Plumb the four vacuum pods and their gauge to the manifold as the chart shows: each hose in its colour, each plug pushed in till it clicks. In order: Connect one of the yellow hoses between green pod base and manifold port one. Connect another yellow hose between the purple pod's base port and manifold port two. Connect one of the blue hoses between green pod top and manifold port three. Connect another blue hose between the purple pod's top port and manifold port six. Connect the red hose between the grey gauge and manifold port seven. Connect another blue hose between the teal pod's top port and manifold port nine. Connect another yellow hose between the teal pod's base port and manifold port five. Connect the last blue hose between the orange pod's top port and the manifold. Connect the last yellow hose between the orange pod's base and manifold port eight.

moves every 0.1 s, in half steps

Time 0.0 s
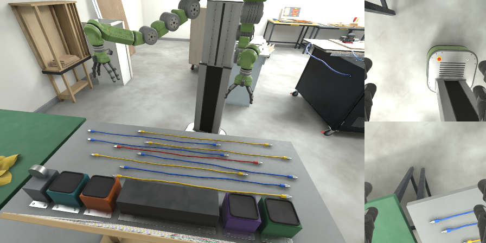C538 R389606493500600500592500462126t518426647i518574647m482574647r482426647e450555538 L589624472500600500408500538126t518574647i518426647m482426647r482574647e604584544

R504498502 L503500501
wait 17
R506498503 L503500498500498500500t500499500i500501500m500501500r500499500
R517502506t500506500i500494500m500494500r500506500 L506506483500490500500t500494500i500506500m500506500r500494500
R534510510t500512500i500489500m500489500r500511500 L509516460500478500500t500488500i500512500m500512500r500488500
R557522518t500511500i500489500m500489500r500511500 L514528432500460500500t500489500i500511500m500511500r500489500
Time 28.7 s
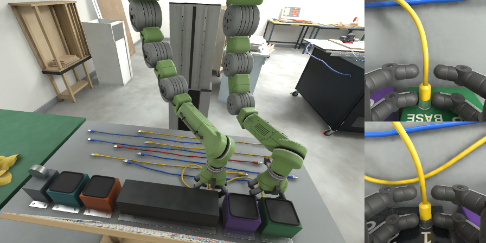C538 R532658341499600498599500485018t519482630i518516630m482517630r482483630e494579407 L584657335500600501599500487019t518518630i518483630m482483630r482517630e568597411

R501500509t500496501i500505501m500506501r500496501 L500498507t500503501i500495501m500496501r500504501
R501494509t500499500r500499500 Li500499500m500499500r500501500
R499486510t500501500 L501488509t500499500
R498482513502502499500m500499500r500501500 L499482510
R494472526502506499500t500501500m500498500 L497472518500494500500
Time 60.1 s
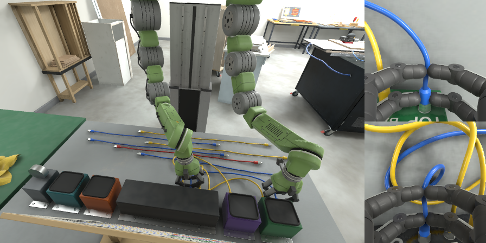C538 R515658349521598497598479493000t518491632i518507630m482507631r482492631e476594423 L596657335500600501599500488000t519509630i518493630m482488629r482512630e573594408

Rt500517486i500475481m500475480r500526481
L496496486
hold
Rt500517487i500475482m500476481r500525482 L496496486t499484489i500523483m500522485r500478485
R495498484t500511491i500483488m500483487r500518488 L497496488t499490493i500516489m500516490r500484490
R496498486t500499496i500499496m500499495r500502496 L497496490t500501498i500500497m500504497r500496497
R497498490t500490499i500511500m500510499r500490500 L497496495t500509500i500489500m500494501r500505501
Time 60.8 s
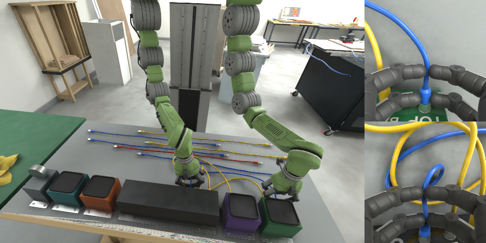C538 R515658350521598496598479493002t518490630i518508629m482509630r482491630e476594424 L596657335500600500599500488003t518511630i518492630m482488629r482513630e573595408

R498498497t500489500i500513501m500511500r500488500 L499498498t500510500i500487500m500493501r500507501
R498496501t500491501i500513502m500511501r500487501 L499500503t500508501i500488501m500492502r500507501
R501498509t500497500i500509501m500505501r500492501 L499500510t500503501i500495501m500496501r500504501
R500496516m500501500r500498500 Lr500501500
R498490517t500501500i500499500r500502500 L497496511t500499500i500501500m500496501
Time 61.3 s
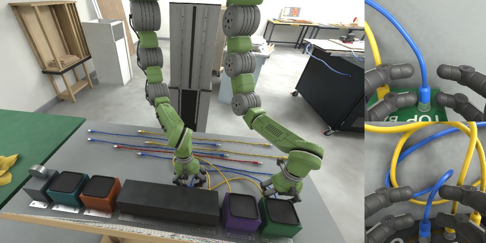C538 R515657350520598496598479493027t518480630i518523631m482520631r482479630e475595425 L597657335500600500599500487024t518520631i518480631m482483630r482520631e573595409

R495478519500504500500i500497500 L496490509
R492466526500510500500i500496500 L498484508500498500500m500496501
R483462542502524503500 L500474512499490498500
R479464559503540505500 L500468521499478498500m500500501
R472476563504552507500 L503472533500462500500m500501500
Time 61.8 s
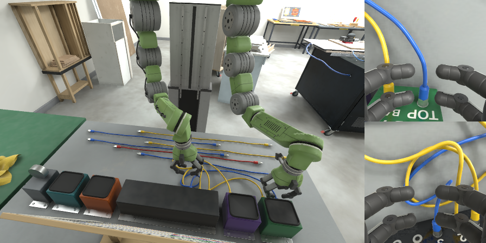C538 R512649360517598492594482472022t518481630i518519631m482519631r482481630e473598435 L597652338501600499600499499022t518519631i518481631m482479631r482520631e572596412

R467488559504558507500 L505478541500448500500m500502500
R461496553506560506500 L506484545502438499500
R460500546506562506500 L503488545503436501500
R458502543507562505500 L502490543501436502500
R458504543507560505500 L503490545500436500500
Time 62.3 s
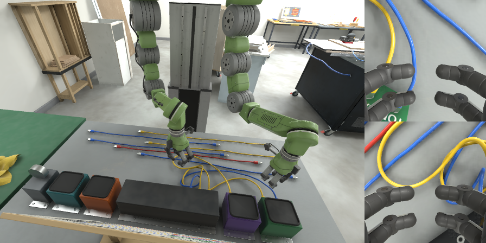C538 R501648372507599490566488426022t518481630i518519631m482519631r482481630e468601448 L598648350500600500585500552022t518519631i518481631m482481631r482520631e571600420

R456502544507560505500 L501492546500438500500
R457502546507560505500 L499494547500438500500
R458504543509560504500 L499496547502436499500
R460508542508560502500 L499496547502436499500
R460514542508560502500 L498496545500438500500
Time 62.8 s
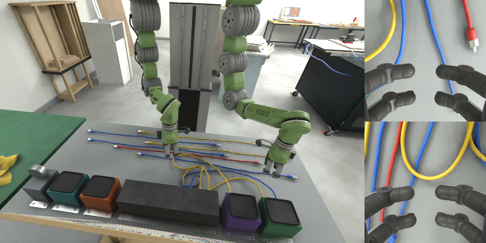C538 R490650384500600495517495402022t518481630i518519631m482519631r482481630e464602456 L598647362501600500543499590022t518519631i518481631m482481631r482520631e569603429

R460516539508556502500 L500498544500442500500
R470512531507544500500 L499498535501454502500
R480508521504530500500 L500498523501468502500
R490504510502516499500 L498498513502484499500
L499500505502494499500
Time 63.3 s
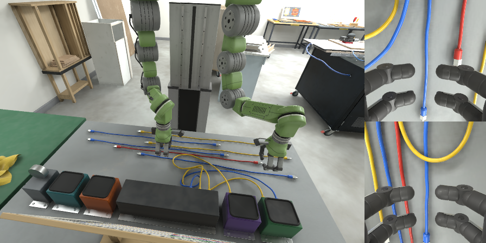C538 R484652389500600500487500401022t518481630i518519631m482519631r482481630e462603462 L598647368500600501513499599022t518519631i518481631m482481631r482520631e567604435

hold
hold
R490502503 L518498499
R481506504503500501500 L540496497
R469512506506500499500 L568496493498502501500
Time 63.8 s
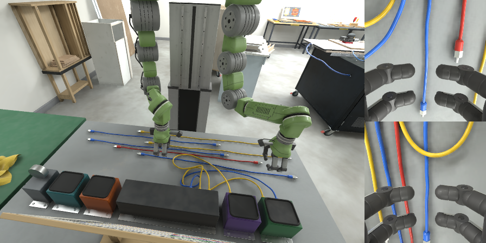C538 R482653390500600501487501401022t518481630i518519631m482519631r482481630e462603462 L603647367500600501513499599022t518519631i518481631m482481631r482520631e568604433

R459514505508502498500 L588498488498504501500
R453516507509502499500 L597500488499504498500
R453516507509502499500 L589506490
R451516508509502499500 L561524494499502498500
R451518508507502500500 L533542497
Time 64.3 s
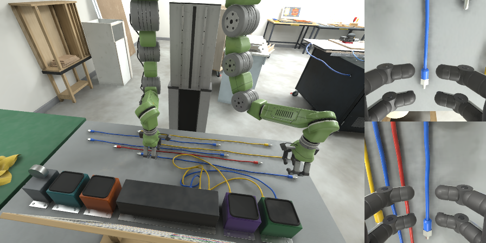C538 R471657391502600509486509401022t518481630i518519631m482519631r482481630e462603462 L624649365499600501515499599022t518519631i518481631m482481631r482520631e578600425

R451520508507500500500 L510554501499502498500
R454524508506500499500 L498558501497502499500
R465528507 L495556503497502499500
R477530509t500502500i500497500m500497500r500502500 L495548503t500498500i500503500m500503500r500497500
R488522507501500502500t500504500i500495500m500495500r500505500 L497530502t500495500i500505500m500505500r500495500
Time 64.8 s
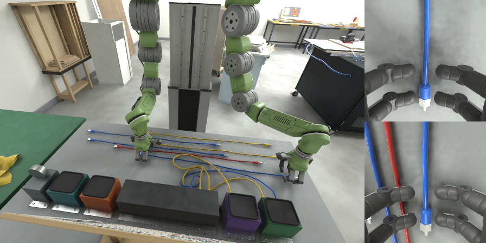C538 R461665392502599513485513402019t518482630i518517631m482518631r482482630e462603461 L625665365499600500517500599019t518518631i518482630m482482631r482518631e578601426

R496512505i500495500m500495500 L497516502499500498500i500505500m500505500r500495500
Rt500504500i500495500m500495500r500505500 Lt500497500i500505500m500506500r500495500
R499502503t500503500i500495500m500495500r500505500 Lt500497500i500505500m500503500r500495500
Rt500503500i500495500m500501500r500499500 Lt500497500i500505500m500500499r500501500
Rt500503500i500495500m500501500r500499500 Lt500497500i500505500m500500499r500501499
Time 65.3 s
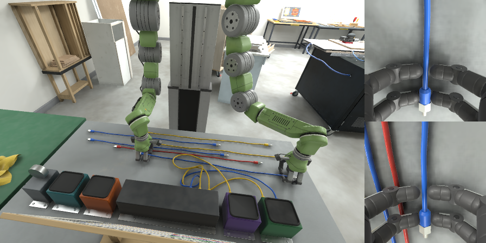C538 R461666393502599513485513402007t518487631i518511631m482514631r482486631e462603461 L625666365500600500517500599007t518512631i518489631m482486632r482515631e578601426

Rt500504500i500495500 Lt500496500i500505500
Rt500504500i500495500 Lt500496500i500505500
Rt500504500i500494500 Lt500496500i500505500
Rt500502499i500499499 Lt500500499i500502499
Rt500506495i500490493m500490495r500510495 Lt500493495i500511493m500511495r500490496
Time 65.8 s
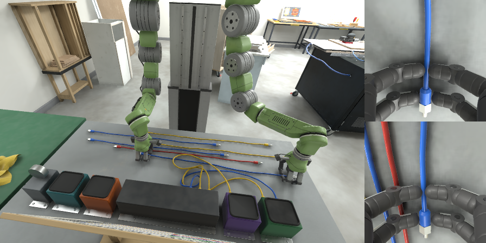C538 R461666392502599513485513402002t518490632i518508632m482515631r482485631e462603461 L625666365500600500517500599003t518510632i518492632m482485631r482516630e578601426

Rt500512491i500481486m500481489r500519489 Lt500487490i500520485m500520488r500481489
R498496501t500516488i500475481m500476484r500524484 L498494501t500483487i500525480m500524483r500476484
R501488502 L497488502t500486490i500521485m500520487r500480488
R504476500 L495474503m500519488r500481489
R507466500 L490464503t500486490i500521485m500520487r500481488
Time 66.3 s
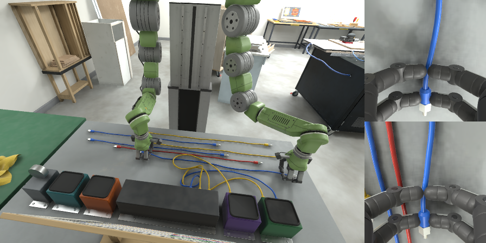C538 R461663392502599513485514402000t518491630i518507630m482511629r482487630e462603461 L624662365500600500517500599000t518509631i518493630m482488629r482513629e578602426

R509466499 L489464504t500485489i500522484r500480487
R508474502 L490474503i500522483m500521486r500479487
R504484500 L494484501t500484488i500523482m500522485r500478486
Lm500523485
Li500524482m500523484r500478485
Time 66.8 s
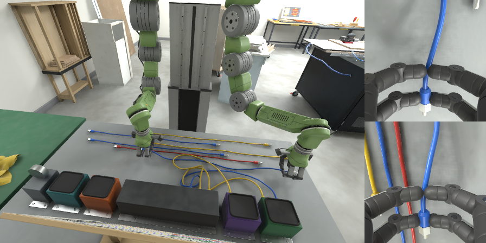C538 R463658392502599513485514402000t518491630i518507630m482511629r482487630e462602461 L623658365500600500517500599000t518509630i518494630m482488630r482513629e577602427

R499500503
hold
R503494498500496500500 L492490502500504500500
R512486489498486501500 L479474500500512500500
R523474473497470499500 L463452496500524500500
R536464458496454498500 L441428490500538500500e482504501
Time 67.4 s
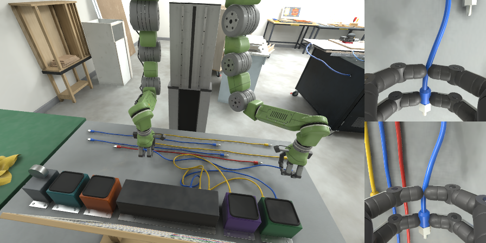C538 R465656390500599513492513401000t518491630i518507630m482511629r482487630e462602458 L620655365500600500523500597000t518509630i518494630m482488630r482513629e575602427

R544464449495442499500e506482455 L421426488500550500500e480504498
R545478451495438499500 L410444485501560502500
R543490454495436499500 L404470486501564502500
R540496458494436497500 L401490486501566502500
R540498458494436494500 L400506487501568502500
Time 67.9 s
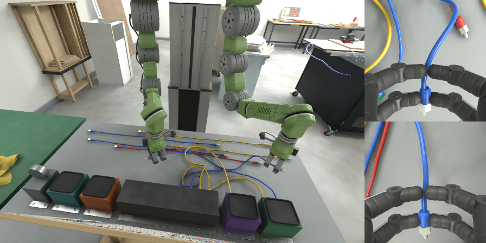C538 R477650376496600507549509413000t518491630i518507630m482511629r482487630e465599447 L596641360501600499571500571000t518509631i518494630m482488630r482513629e569602428

R538500457494436494500 L402520487501568502500t500483488
R535504457495436496500 L409532486501568502500
R533510458495436496500 L414542483501566502500
R526516457496438493500 L424546477498564501500
R519526457496438493500 L439546466498560501500
